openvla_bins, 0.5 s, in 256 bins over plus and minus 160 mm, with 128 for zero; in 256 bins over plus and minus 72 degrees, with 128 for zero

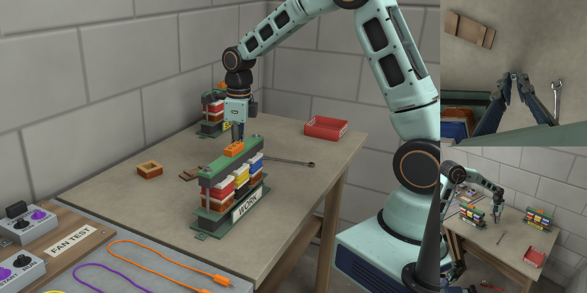R 49 31 1143, 0 91 41, 24 -40 88, 12. Base. Camera 530, 0 -91 -40

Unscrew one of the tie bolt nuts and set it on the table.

128 139 133 128 128 128 0 128 128 128
